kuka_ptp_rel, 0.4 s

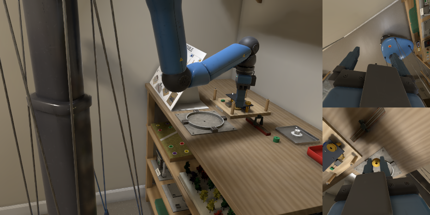R joints 37 6 106 0 -112 41, 386 -444 969, 1 0 -100, -98 -22 -1, 23. L joints 38 -3 116 0 -114 -38, 338 416 974, 0 0 -100, 0 -100 0, 94. Torso joints 802. Base. Camera -678 -551 1367, 85 36 -39, 40 -92 4

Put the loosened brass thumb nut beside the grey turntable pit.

R: PTP_REL {A1 8.62, A2 -6.58, A3 2.02, A4 0.48, A5 4.66, A6 18.72}
R: GRIP(0.4)
L: PTP_REL {A1 -0.01, A2 -0.06, A3 0.11, A4 0.00, A5 -0.03, A6 0.01}
